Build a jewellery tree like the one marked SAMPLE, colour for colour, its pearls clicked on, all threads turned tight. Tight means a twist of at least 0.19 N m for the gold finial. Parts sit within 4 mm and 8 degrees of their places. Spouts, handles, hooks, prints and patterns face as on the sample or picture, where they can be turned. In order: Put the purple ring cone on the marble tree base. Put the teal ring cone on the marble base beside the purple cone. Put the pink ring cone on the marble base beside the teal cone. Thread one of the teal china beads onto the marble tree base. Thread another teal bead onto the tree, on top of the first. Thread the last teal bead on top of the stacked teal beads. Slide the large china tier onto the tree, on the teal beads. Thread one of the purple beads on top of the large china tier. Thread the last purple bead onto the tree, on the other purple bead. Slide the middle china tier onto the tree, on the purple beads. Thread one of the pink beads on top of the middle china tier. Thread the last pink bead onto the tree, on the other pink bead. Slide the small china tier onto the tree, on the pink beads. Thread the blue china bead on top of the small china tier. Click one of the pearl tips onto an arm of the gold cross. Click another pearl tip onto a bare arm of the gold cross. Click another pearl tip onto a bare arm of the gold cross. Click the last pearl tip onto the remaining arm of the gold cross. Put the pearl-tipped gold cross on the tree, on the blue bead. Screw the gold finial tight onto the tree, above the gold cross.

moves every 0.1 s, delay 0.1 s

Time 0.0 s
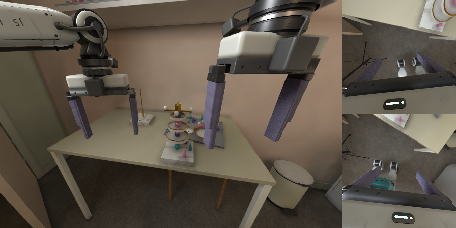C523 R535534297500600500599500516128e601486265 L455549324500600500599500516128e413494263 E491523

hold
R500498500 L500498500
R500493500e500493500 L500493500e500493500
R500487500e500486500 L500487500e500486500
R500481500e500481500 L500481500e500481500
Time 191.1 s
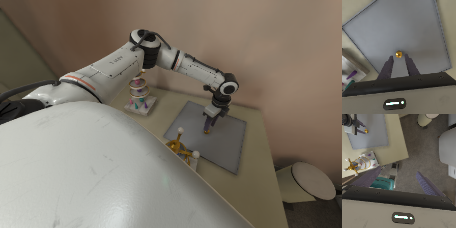C548 R578524244500600500572500430128e591476173 L550625337500600500577500564041e480531342 E545549

L499511501
L499518501
L500520500
L500517500
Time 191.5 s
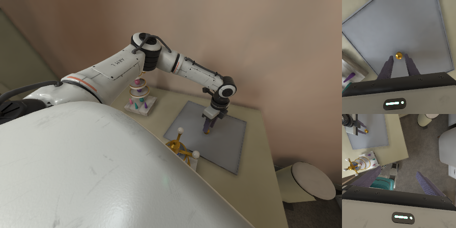C548 R578524244500600500572500430128e591476173 L550631337500600500577500564041e481535342 E545549

L501512500501500500460
L500507499
L500503500
hold
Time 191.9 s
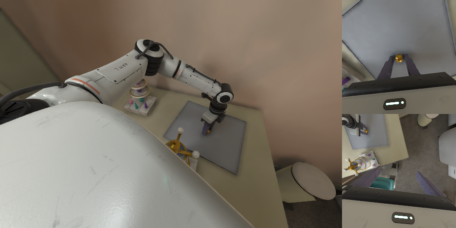C548 R578524244500600500572500430128e591476173 L550636337500600500577500564037e482537341 E545549

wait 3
L500501500
hold
hold
L494496504499498500500
L487489508499495500500
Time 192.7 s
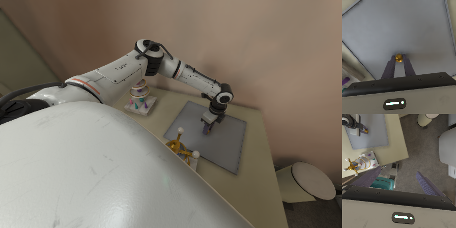C548 R578524244500600500572500430128e591476173 L550636337500600501577500564027e482537341 E545549

Re500500499 L478479513500492499500e475484508
L470472517500489500500e466479509
L466468520500487500500
L464467522500487501500
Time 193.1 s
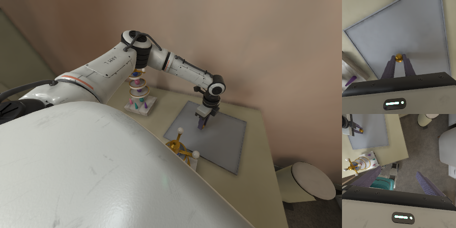C548 R578524244500600500572500430128e591476173 L541628343501600500568499573027e471532345 E545549

L463466522500487501500
L462466522499486501500
L463466522499486501500e460485497
L463466522500486501500
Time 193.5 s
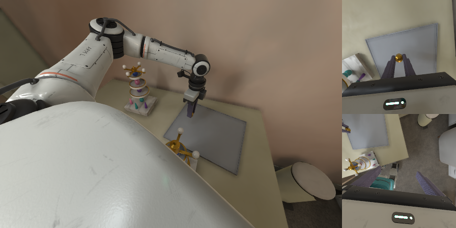C548 R578524244500600500572500430128e591476173 L524613352500600500552500585027e452525346 E545549

L463466521500487501500
L463467521500487500500
L463467522500486500500
L463466522500486501500
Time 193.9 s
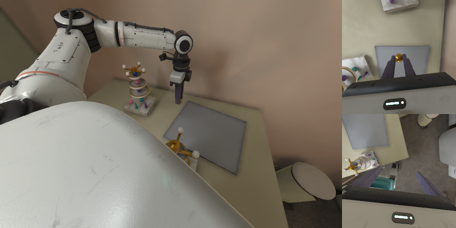C548 R578524244500600500572500430128e591476173 L508598362501600500533500594027e435521343 E545549

L463466522500486501500
L463467522500487501500
L463467523500487501500e483496492
L463467523500486501500e485495492
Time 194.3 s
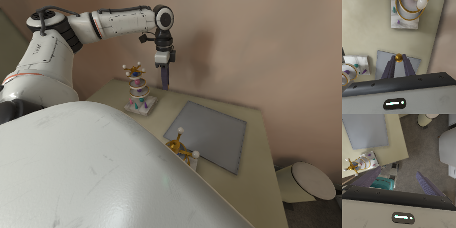C548 R578524244500600500572500430128e591476173 L491583371501600500513500599027e423521339 E545549

L462469523500486501500
L460472524501486501500
L458477526501486501500
L456484526500485501500
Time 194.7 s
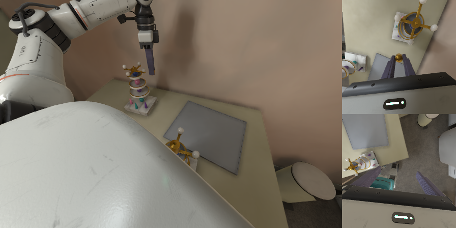C548 R578524244500600500572500430128e591476173 L474569381501600500491500600027e417520336 E545549

L457492526500485501500
L459499525501487501500
L469502519501491501500
L480503513501494501500
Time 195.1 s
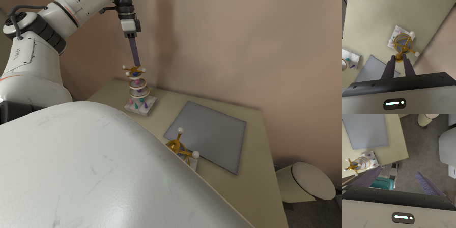C548 R578524244500600500572500430128e591476173 L455565392500600499470501595027e414522334 E545549

L490503507
L497501502500499500500
L500500500
hold
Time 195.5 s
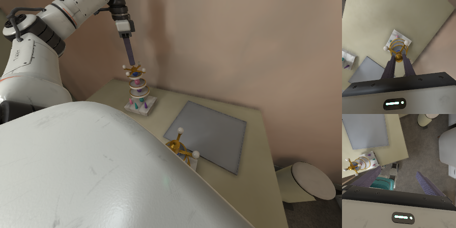C548 R578524244500600500572500430128e591476173 L450566396500600500464500593027e414522334 E545549

hold
hold
L500501500
L501503500
L501505499
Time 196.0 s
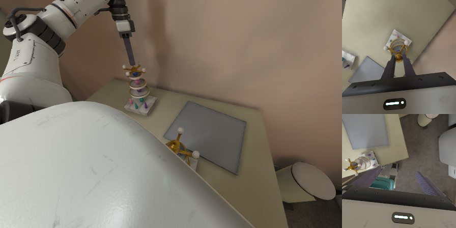C548 R578524244500600500572500430128e591476173 L450566396500600500464500593027e414522334 E545549

L500505499
L500505500
L500505500
L500505500
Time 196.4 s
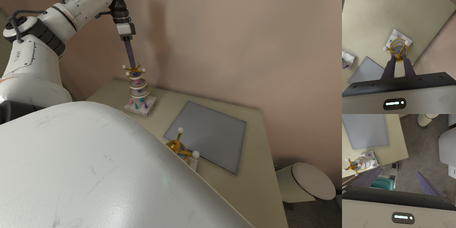C548 R578524244500600500572500430128e591476173 L450569396500600500464500593027e413523334 E545549

L500506500
L500505500
L500500500
hold
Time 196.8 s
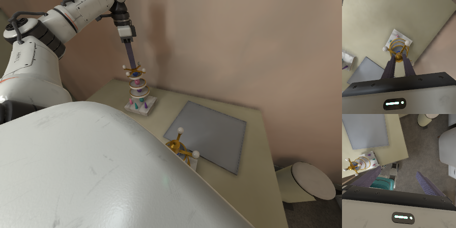C548 R578524244500600500572500430128e591476173 L450570396500600500464500593027e413524334 E545549

hold
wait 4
L500501500500503500500
L500501500500521500500
L500501500500540500500
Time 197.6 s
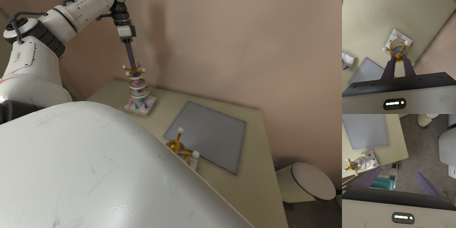C548 R578524244500600500572500430128e591476173 L450570396500600500470500595027e413524334 E545549

L500501500500549500500
L500501500500550500500
L500501500500550500500
L500501500500550500500
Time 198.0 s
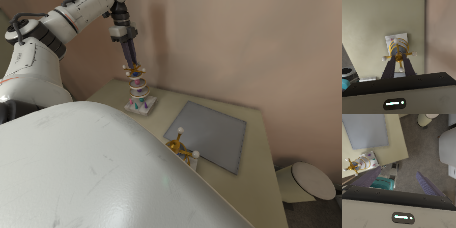C548 R578524244500600500572500430128e591476173 L450570396500600500550500587027e413525334 E545549

L500501500500550500500e499498499
L500501500500551500500
L500501500500551500500
L500501500500550500500
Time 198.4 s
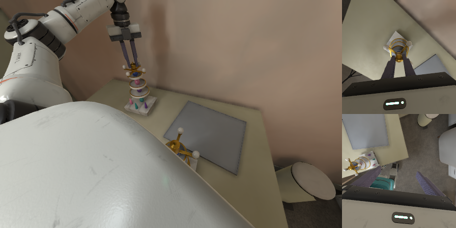C548 R578524244500600500572500430128e591476173 L450571396500600500596500528027e413525334 E545549

L500501500500550500500
L500501500500550500500
L500501500500550500500e500499500
L500501500500550500500
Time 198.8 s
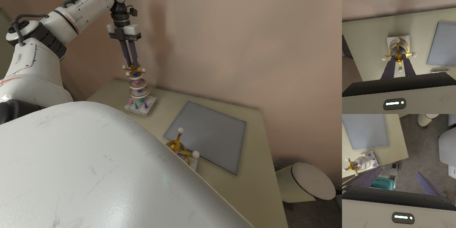C548 R578524244500600500572500430128e591476173 L450571396500600500593500463027e413525334 E545549

L500501500500550500500
L500501500500551500500
L500501500500551500500e500498500
L500501500500550500500
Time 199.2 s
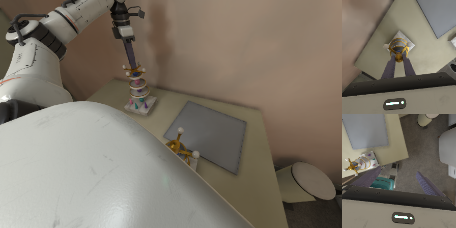C548 R578524244500600500572500430128e591476173 L450570396500600500541500409027e413525334 E545549

L500501500500550500500
L500502500500550500500
L500502500500550500500
L500502500500550500500
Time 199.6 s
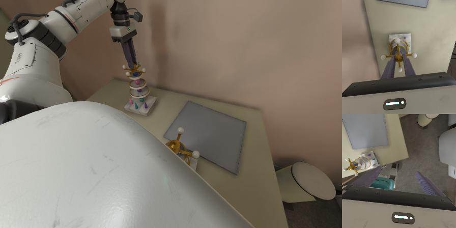C548 R578524244500600500572500430128e591476173 L450570396500600500467500406027e413525334 E545549

L500502500500550500500e499498499
L500502500500550500500
L500502500500551500500
L500502500500551500500
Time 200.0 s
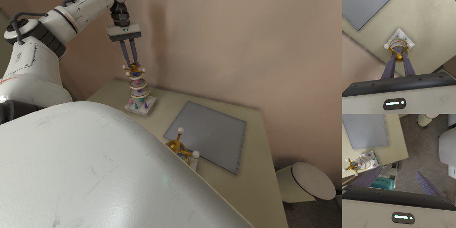C548 R578524244500600500572500430128e591476173 L450571396500600500411500455027e413524334 E545549

L500502500500550500500
L500502500500546500500
L500502500500529500500
hold
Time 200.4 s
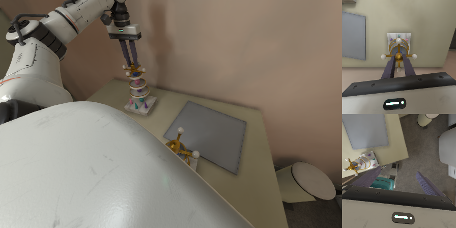C548 R578524244500600500572500430128e591476173 L450571396500600500403500523027e413525334 E545549

L500502500500502500500
hold
hold
L500500500500500500500
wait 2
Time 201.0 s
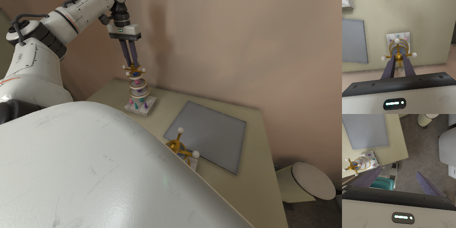C548 R578524244500600500572500430128e591476173 L450571396500600500404500528027e413525334 E545549

hold
L500500500500500500510
hold
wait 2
L500500500500498500500
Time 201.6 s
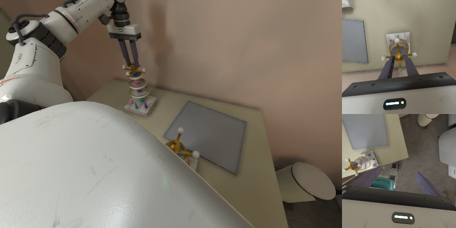C548 R578524244500600500572500430128e591476173 L450571396500600500404500528037e413525334 E545549

L500501500500481500500
L500501500500460500500
L500501500500449500500
L500501500500447500500
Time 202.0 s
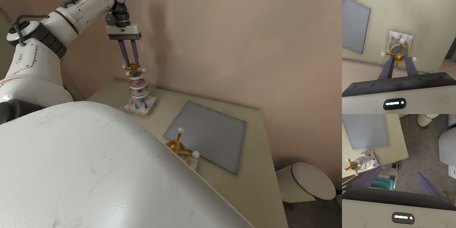C548 R578524244500600500572500430128e591476173 L450571396500600500402500478037e413526334 E545549

L500500500500448500500
L500500500500448500500
L500500500500447500500e500497500
L500500500500447500500
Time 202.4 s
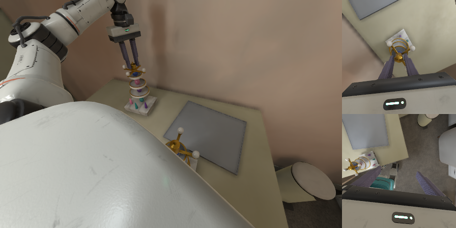C548 R578524244500600500572500430128e591476173 L450571396500600500448500415037e413526334 E545549

L500500500500447500500
L500501500500447500500
L500500500500447500500
L500500500500448500500
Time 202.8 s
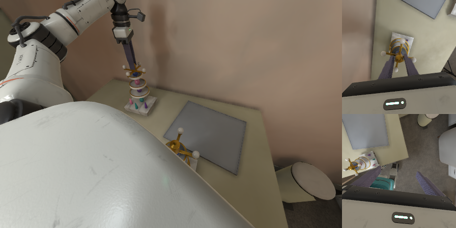C548 R578524244500600500572500430128e591476173 L450571396500600500515500401037e413526334 E545549

L500500500500448500500e500496499
L500500500500447500500
L500499500500447500500
L500500500499447500500
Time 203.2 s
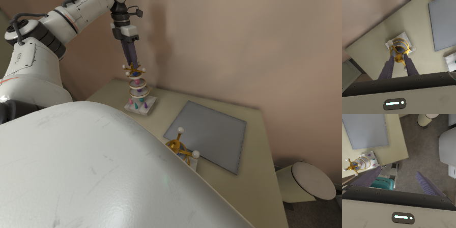C548 R578524244500600500572500430128e591476173 L450571396500600500582501442037e413525334 E545549

L500500500500447499500
L500500500500448500500
L500500500500448500500
L500501500500447500500
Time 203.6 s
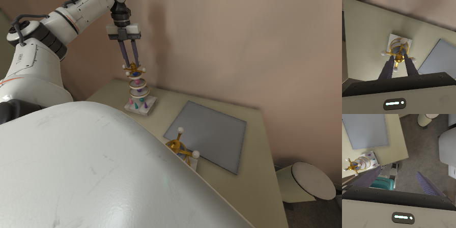C548 R578523244500600500572500430128e591476173 L450571396500600500598500518037e413525334 E545549

L500500500500447500500
L500500500500447500500e500497500
L500500500500447500500
L500500500500448500500
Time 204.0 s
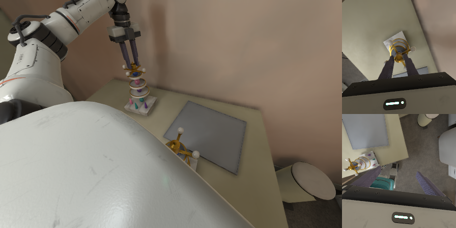C548 R578524244500600500572500430128e591476173 L450571396500600500555500583037e413526334 E545549

L500500500500448500500
L500500500500447500500
L500500500501447500500
L500500500501449500464e498498498
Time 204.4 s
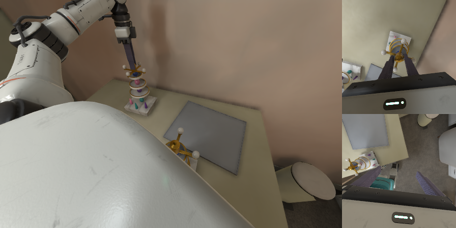C548 R578524244500600500572500430128e591476173 L450571396500600500469500595037e413526334 E545549

L500500500500465500500
L500500500500486500500
hold
hold
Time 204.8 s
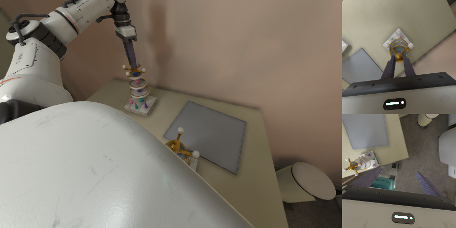C548 R578524244500600500572500430128e591476173 L450571396500600500441500581027e413525334 E545549

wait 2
L500500500500522500500
L500500500500544500500
L500500500500552500500
L500500500500553500500
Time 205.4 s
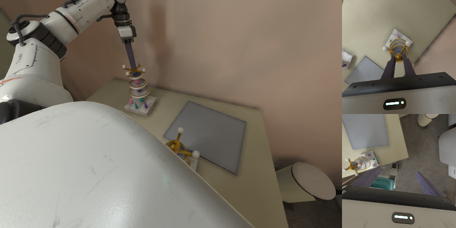C548 R578524244500600500572500430128e591476173 L450571396500600500470500595027e413525334 E545549

L500500500500553500500
L500500500500553500500
L500500500500553500500e500497500
L500500500500553500500
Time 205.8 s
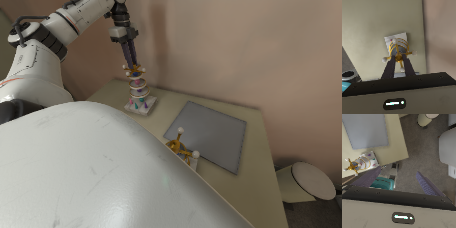C548 R578524244500600500572500430128e591476173 L450571395500600500548500588027e413526334 E545549

L500500500500553500500
L500500500500553500500
L500500500500552500500
L500501500500552500500
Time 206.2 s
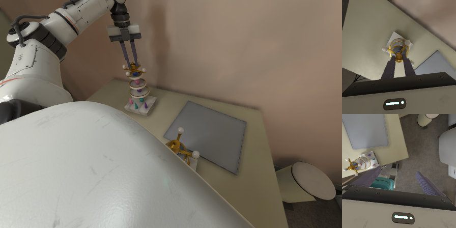C548 R578524244500600500572500430128e591476173 L450571395500600500597500526027e413526334 E545549

L500501500500553500500e501497501
L500501501500553500500
L500501500500553500500
L500501500500553501500
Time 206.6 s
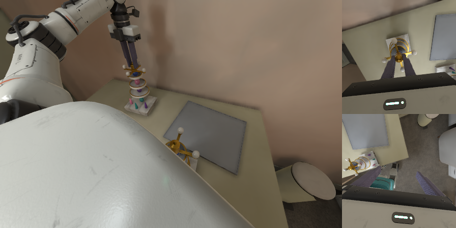C548 R578524244500600500572500430128e591476173 L450571396500600500586500449027e413526334 E545549

L500501500500553500500
L501501500500553500500
L501501500500553500500
L501501500500553500500e499496498
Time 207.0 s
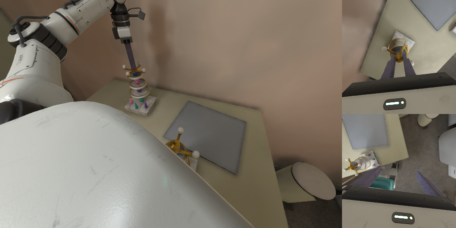C548 R578524244500600500572500430128e591476173 L450571396500600500513500401027e413526334 E545549

L501501500500553500500
L501501500500553500500
L501501500500553500500
L501501500500552500500
